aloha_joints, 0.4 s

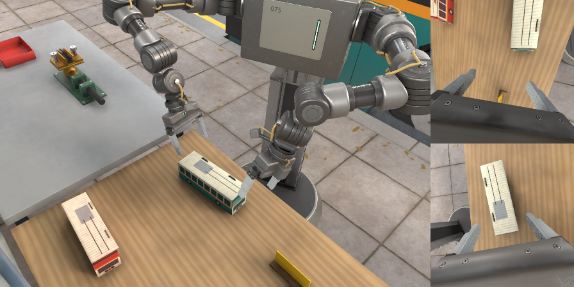R joints 101 42 -115 115 -45 1 89, 505 -178 965, 13 41 -90, 95 -30 0, 99. L joints 97 21 -105 94 -58 -5 44, 605 82 984, 27 -27 -92, -82 43 -37, 110. Torso joints 771. Base. Camera 1218 244 1741, -66 -31 -69, -43 90 0
[1.700, 0.360, -1.829, 1.635, -1.007, -0.081, 0.772, 1.00, 1.762, 0.729, -2.012, 2.001, -0.787, 0.012, 1.546, 0.90, 0.771, 0.000, 0.000, 0.000]

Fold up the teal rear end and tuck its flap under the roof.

[1.700, 0.357, -1.830, 1.633, -1.011, -0.080, 0.775, 1.00, 1.805, 0.759, -2.000, 2.021, -0.824, 0.053, 1.555, 1.00, 0.771, 0.000, 0.000, 0.000]
